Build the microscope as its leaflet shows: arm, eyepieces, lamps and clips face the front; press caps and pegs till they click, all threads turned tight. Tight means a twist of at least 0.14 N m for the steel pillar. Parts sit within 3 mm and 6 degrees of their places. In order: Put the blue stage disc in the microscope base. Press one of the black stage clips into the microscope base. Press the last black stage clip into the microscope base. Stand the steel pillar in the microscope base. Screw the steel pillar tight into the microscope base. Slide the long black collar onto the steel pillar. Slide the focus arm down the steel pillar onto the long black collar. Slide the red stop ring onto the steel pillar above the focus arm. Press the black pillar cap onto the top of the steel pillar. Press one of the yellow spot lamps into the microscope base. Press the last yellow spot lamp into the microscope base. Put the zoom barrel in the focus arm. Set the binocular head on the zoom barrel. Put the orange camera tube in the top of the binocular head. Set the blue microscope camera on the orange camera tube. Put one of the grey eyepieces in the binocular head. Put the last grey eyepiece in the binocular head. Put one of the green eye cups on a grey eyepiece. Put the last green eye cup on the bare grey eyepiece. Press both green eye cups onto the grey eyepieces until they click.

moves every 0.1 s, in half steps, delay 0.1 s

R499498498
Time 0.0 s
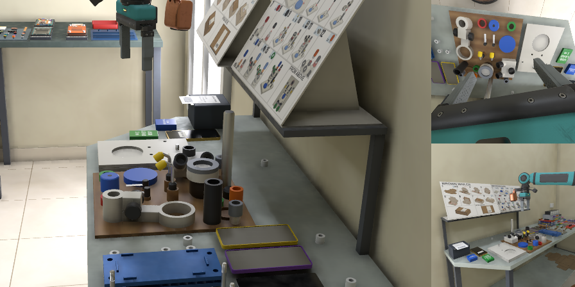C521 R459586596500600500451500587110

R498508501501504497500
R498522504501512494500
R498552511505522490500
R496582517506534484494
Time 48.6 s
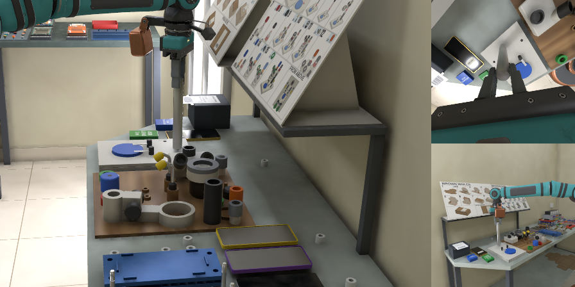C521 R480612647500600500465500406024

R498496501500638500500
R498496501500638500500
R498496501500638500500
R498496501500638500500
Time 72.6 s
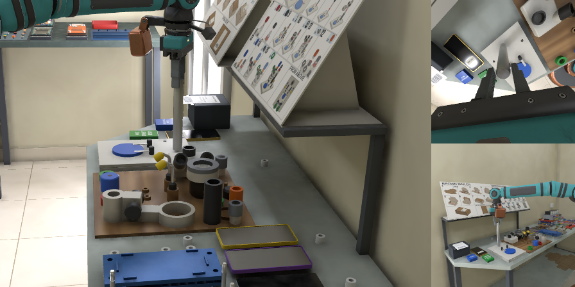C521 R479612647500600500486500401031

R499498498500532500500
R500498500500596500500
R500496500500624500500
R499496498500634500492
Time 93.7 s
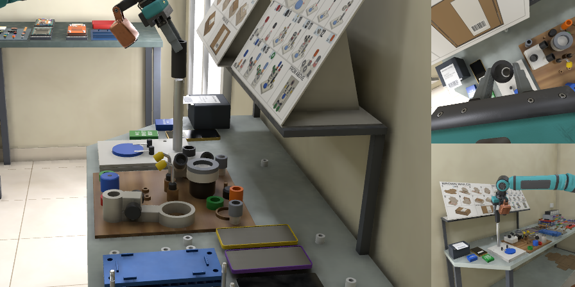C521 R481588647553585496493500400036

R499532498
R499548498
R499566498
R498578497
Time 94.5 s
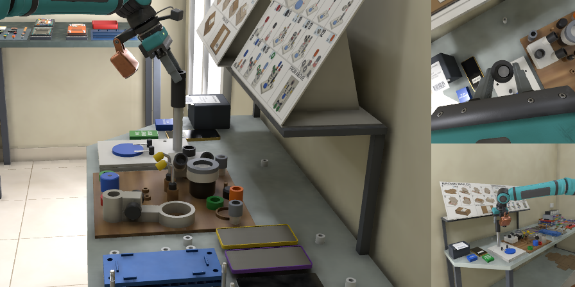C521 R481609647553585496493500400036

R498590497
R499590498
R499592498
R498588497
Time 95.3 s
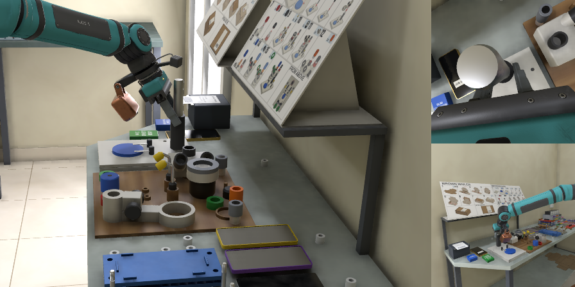C521 R481637647553585496493500400036

hold
hold
R499502498500500500513
hold
hold
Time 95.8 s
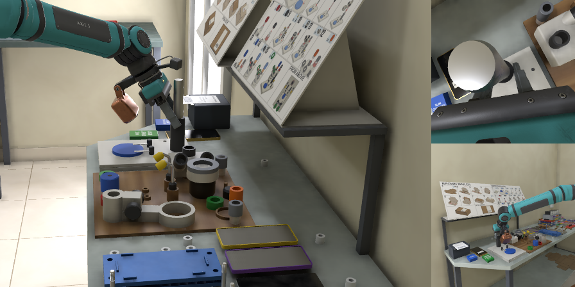C521 R481638647553585496493500400046

hold
R493486497
R482470497
R473456498
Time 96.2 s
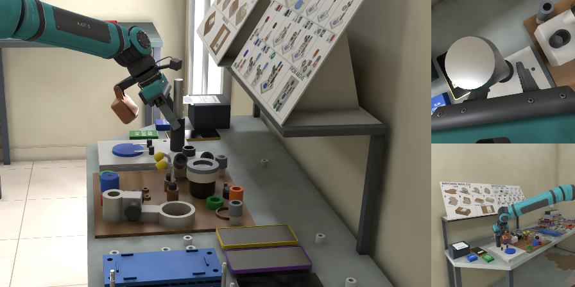C521 R480637647553585496493500400049

R468452499
R463458491499492503500
R452468476498482508500
R438474447498470516506
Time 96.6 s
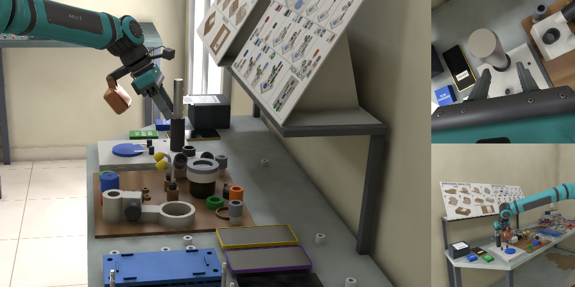C521 R475631646552585497495500400049

R426480414498458523500
R428486385501456528513
R442494361505462530500
R463504350509480532515
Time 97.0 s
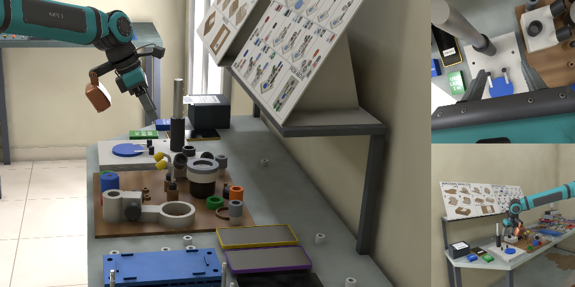C521 R464628633541591507517500401066

R482512343510502534500
R493516341506520539506
R495518337499528543500
R498518335493526545500
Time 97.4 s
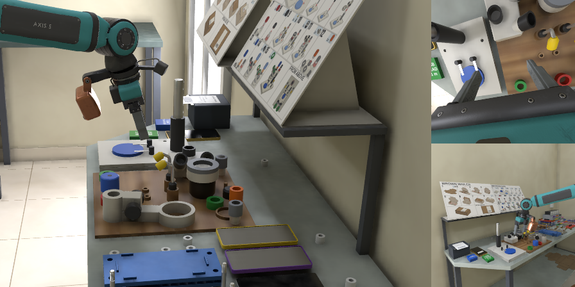C521 R461630608523597512516508402087

R501518335488520544500
R507518334487514542500
R513518335487510539500
R517518342488506536503
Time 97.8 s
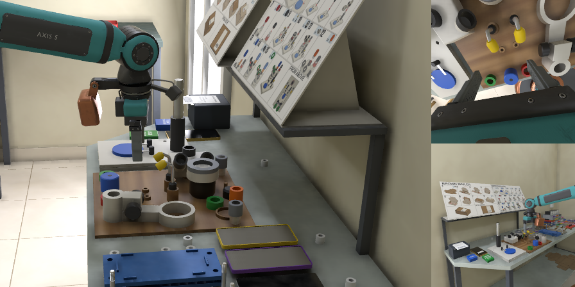C521 R461633581500600506504506400087

R520518354490504533500
R521518377491502527500
R518516405493502519500
R511518436493502512500
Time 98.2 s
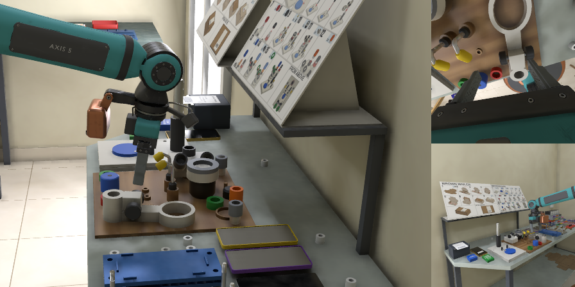C521 R465636559483598502502502400090

R503522465
R499520484
R497512495
hold
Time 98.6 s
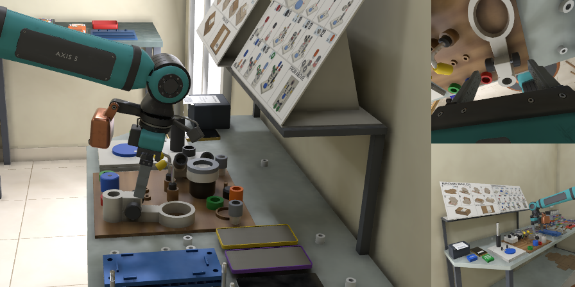C521 R466640553479598500501500400090

hold
R499500498500500500500
hold
R497502499
R491524501
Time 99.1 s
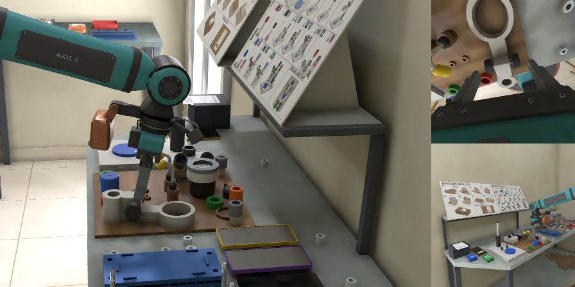C521 R466640553479598500501500400090

R485550503500502500500
R482566502
R484564501
R488544500
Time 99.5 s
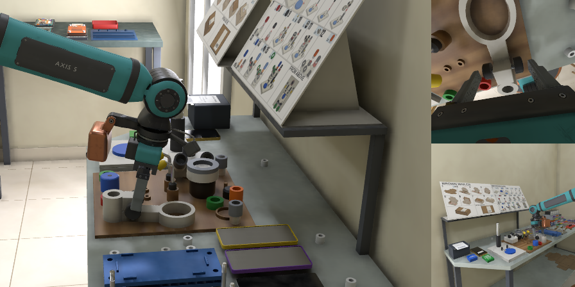C521 R464648553479598500500500400090

hold
hold
R497500499502500499478
hold
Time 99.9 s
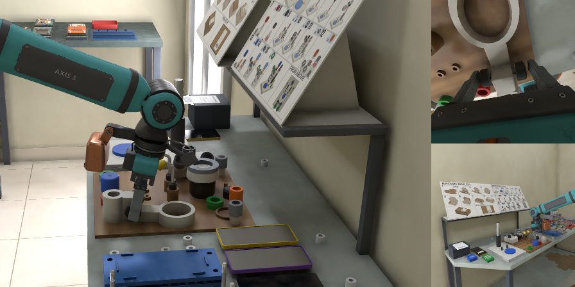C521 R463653553479598500500500400090

hold
hold
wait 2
R497478502500504500500
R492456510500512500500
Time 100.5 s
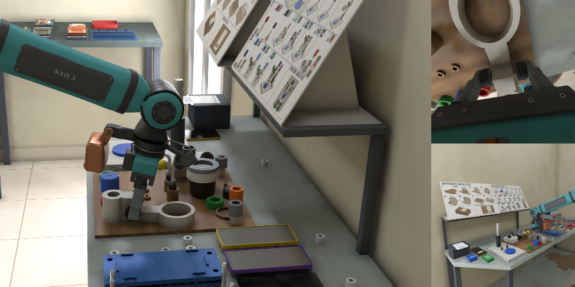C521 R463653553479598500500500400078

R483426532499538503500
R474404560499566506500
R472392589502592503500
R480386610504608500500
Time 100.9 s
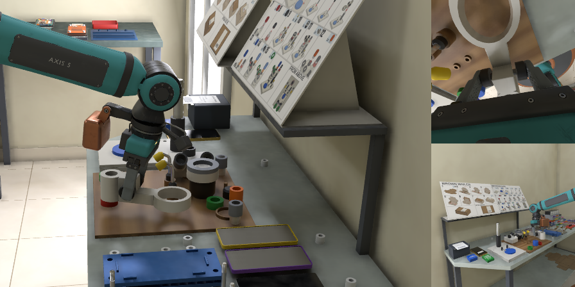C521 R460642559478597505477499403078

R498386618503614491500
R515386619499616484500
R526392614494614483500
R529398608489612483500
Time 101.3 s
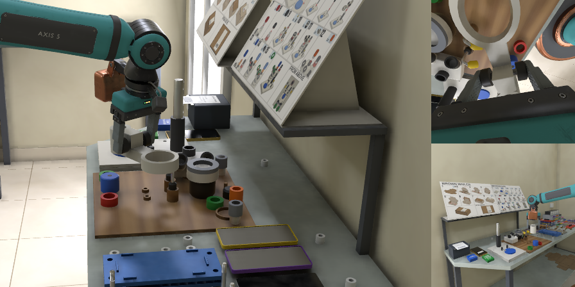C521 R460624577490598515424502435078

R527406604488612489500
R522412607488612493500
R520420613492614498500
R515426619496616500500
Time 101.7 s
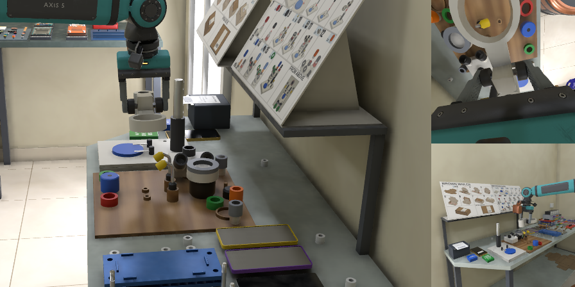C521 R464610595503600509400504493078

R514434624501618502500
R509442632506620501500
R509450639509620496500
R508460642512618492500
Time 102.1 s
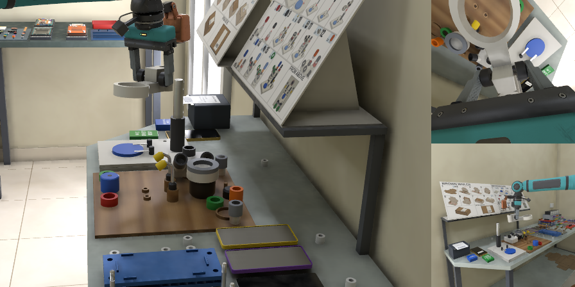C521 R467599615507600505417503556078

R508470642512612490500
R506482627513596487500
R505492604510576486500
R502504570507550488500
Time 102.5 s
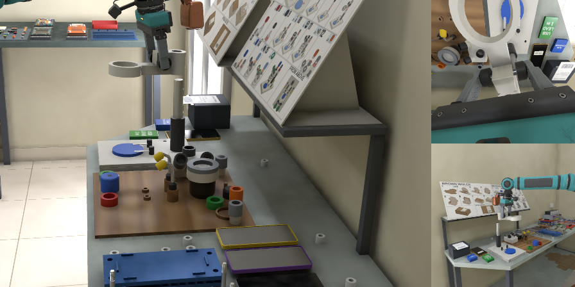C521 R468596638516599505464501593078

R502512539503528493500
R501516516
R499512503
R499506498
